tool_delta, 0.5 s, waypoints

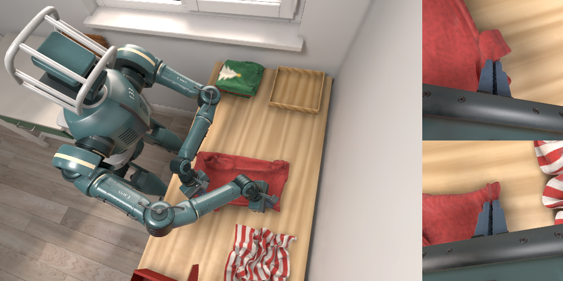R 92 1012 183, 47 87 -17, -25 -5 -97, 3. L -166 993 214, 30 88 -37, -74 -3 -67, 3. Base. Camera 1045, -13 89 43, 99 14 0

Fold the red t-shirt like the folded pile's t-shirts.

R505484490488501493498 L492472471485511493499 B500500500
